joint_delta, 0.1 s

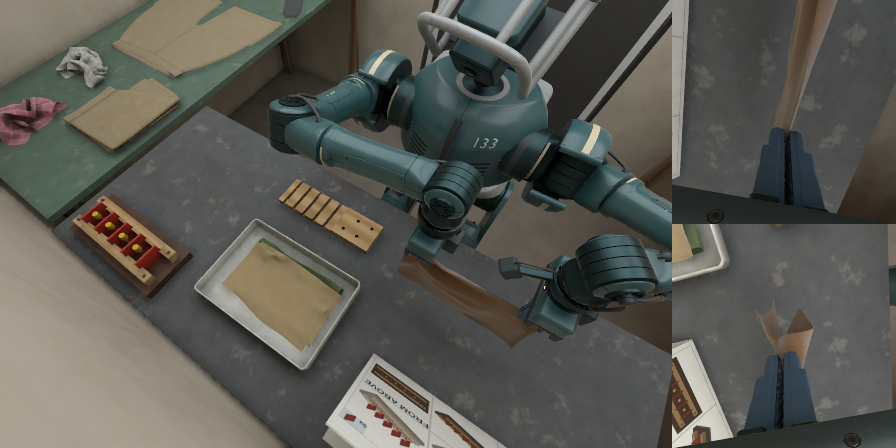R joints 112 4 -82 91 -67 99 0, 352 66 1003, -1 0 -100, -100 0 1, 3. L joints 118 63 -88 117 114 -107 -32, 356 264 1005, 0 0 -100, -100 0 0, 3. Torso joints 266. Base. Camera 644 96 1576, -38 -31 -87, -57 82 -4

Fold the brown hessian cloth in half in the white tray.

R500500500500500500500503 L500500500500500500500503 B501467500
